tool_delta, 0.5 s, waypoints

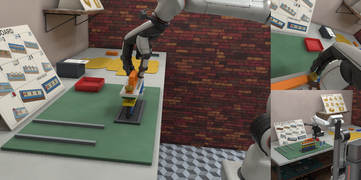R 12 237 962, -1 100 -1, -65 0 76, 28, tips 22 42 176, 34 91 177, 9 91 178, -14 57 90, -31 57 80. Base. Camera 368, 1 30 95, 100 -4 0

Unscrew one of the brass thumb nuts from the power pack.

R501501501500498524501t500499500i500501500m500500500r500500504l501500504
